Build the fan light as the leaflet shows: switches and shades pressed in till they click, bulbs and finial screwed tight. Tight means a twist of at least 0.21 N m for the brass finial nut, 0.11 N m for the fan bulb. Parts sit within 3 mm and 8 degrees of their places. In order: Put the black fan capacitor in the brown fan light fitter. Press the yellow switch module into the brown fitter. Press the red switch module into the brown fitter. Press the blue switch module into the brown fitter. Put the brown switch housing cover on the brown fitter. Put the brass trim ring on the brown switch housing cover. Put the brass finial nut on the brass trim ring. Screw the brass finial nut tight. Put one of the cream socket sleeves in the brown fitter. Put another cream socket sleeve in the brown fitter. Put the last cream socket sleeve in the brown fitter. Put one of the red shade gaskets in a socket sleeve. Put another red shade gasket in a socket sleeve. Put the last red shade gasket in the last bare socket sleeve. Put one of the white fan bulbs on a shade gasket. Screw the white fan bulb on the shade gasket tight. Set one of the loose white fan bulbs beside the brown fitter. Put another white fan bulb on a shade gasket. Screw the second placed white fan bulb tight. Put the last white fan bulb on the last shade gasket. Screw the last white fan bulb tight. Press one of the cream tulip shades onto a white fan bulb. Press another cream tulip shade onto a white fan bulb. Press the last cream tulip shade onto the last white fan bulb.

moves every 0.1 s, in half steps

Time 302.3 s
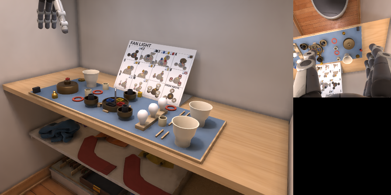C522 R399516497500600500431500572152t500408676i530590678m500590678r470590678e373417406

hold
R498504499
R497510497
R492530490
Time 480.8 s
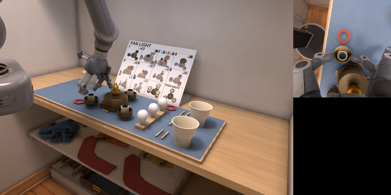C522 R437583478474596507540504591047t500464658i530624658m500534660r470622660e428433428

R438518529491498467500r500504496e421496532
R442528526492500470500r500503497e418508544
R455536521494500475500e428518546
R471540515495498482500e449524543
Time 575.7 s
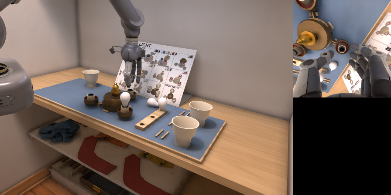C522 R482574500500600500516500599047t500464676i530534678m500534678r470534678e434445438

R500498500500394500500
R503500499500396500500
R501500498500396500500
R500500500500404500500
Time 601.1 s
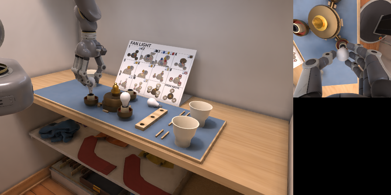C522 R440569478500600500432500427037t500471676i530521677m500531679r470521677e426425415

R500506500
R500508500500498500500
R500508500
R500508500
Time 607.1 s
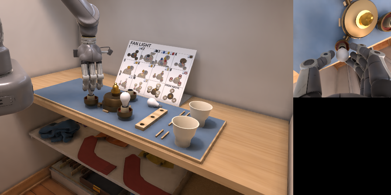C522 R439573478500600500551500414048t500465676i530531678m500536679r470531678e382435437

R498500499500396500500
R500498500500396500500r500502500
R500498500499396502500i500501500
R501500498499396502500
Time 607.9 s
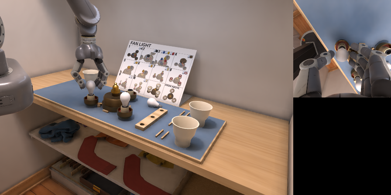C522 R439573478501600500588499548047t500464676i530534678m500534678r470534678e401427428

R501500498499396502500
R502498501502396501500e528496487
R500500500500396500500
R498500499500394500500
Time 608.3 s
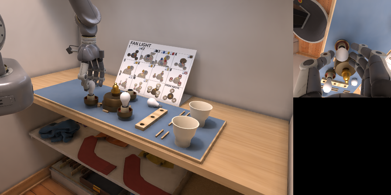C522 R439573478500600500515500599047t500464676i530534678m500534678r470534678e408426425

R502500501500396500500
R503500499500396500500
R500498500500396500500
R500498500500396500500
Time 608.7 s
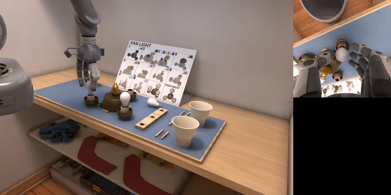C522 R439573478500600500446500584047t500464676i530534678m500534678r470534678e415426422

R500500500500404500500
R502500501500440500500
R500500500
hold
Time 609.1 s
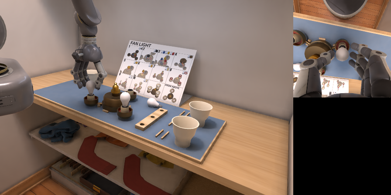C522 R440573478500600500409500542047t500464676i530534678m500534678r470534678e419426421

hold
Rt500505500i500496500m500495500r500496500
Ri500490500r500490500
Rt500506500i500495500m500495500r500495500
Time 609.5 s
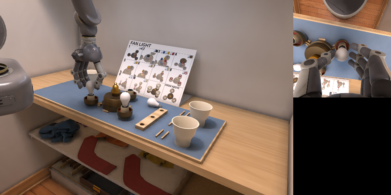C522 R440573478500600500409500542041t500467676i530530678m500531678r470531678e419426421

Rt500501500i500495500m500495500r500495500
Rt500502499i500501500m500499499r500500499
Rt500506498i500498499m500497499r500498499
Rt500510497i500497499m500495498r500497499
Rt500511497i500496499
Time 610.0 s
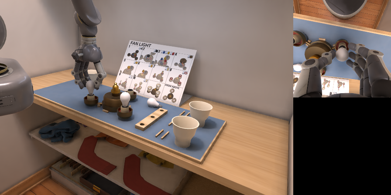C522 R440573478500600500410500543038t500469676i530526677m500530678r470526677e419426421

R500500500500504500500m500494499r500497500
R500498500500526500500m500493499
R498498499500554500500i500498500r500498500e481500509
R499500497500584500500m500492498
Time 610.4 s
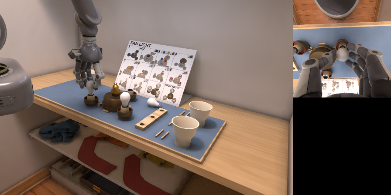C522 R440573477500600500420500561037t500470676i530523677m500531678r470523677e417426422

R499500497500604500500m500491498
R499500497500612500500t500509498r500499500
R498500499500614500500
R496500500500614500500i500499500m500490498e462504516
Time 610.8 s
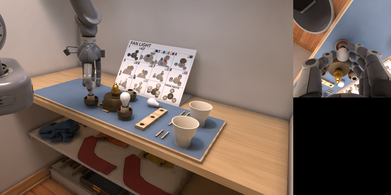C522 R440573477500600500503500600037t500471676i530522677m500531678r470522677e411426424

R496500500500614500500r500499500
R497500501500614500500
R497500501499614502500
R497500503500614500500
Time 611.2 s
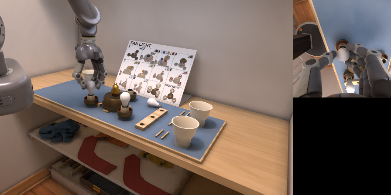C522 R439573477500600500580500560037t500471676i530521677m500531679r470521677e403427427

R498500504500614500500e455510521
R498500504500614500500
R498500504498612499500
R501500503500612500500t500508498i500499500m500488497
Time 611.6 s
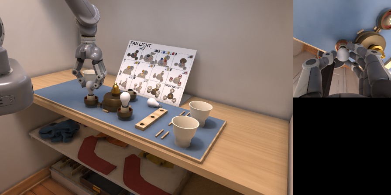C522 R439573478500600500597500477037t500472676i530521677m500532679r470521677e393430432

R501502503500612500500
R502500501500614500500
R502500501500614500500
R502502501500612500500
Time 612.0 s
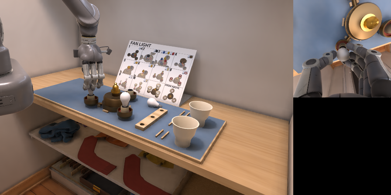C522 R439573478500600500553500415036t500472676i530520677m500532679r470521677e384434436

R502502501498614499500e441540528
R502500501498614499500
R502500501500604500500
R500500500500564500500
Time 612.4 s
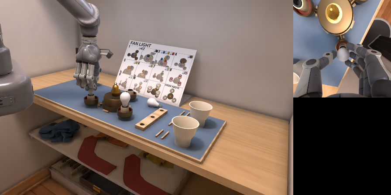C522 R440574478500600500465500406036t500472676i530520677m500532679r470521677e372443442

R500500500
hold
R500500500500498500500
Rt500506499m500490498
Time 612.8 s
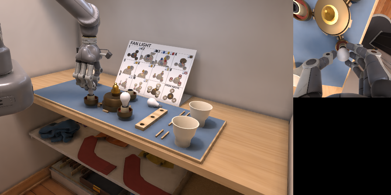C522 R440574478500600500461500408036t500472676i530520677m500532679r470521677e370444443

R498500499500498500500t500502499m500497499
R498500499500494500500t500499500i500501500m500501500r500501500
R498500499500480500500t500498500i500503500m500502500r500503500
R498500499500460500500t500497500i500504500m500503500r500504500
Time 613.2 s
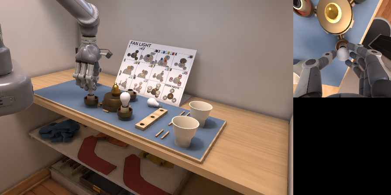C522 R439574478500600500473500404040t500470676i530521677m500534679r470523677e371443442

R500500496500432500500t500496500i500505500m500504500r500505500
R500500496500408500500t500493500i500510501m500505500r500509501
R501500498500398500500t500495500i500510501m500501499r500509501
R500500500500396500500m500497499
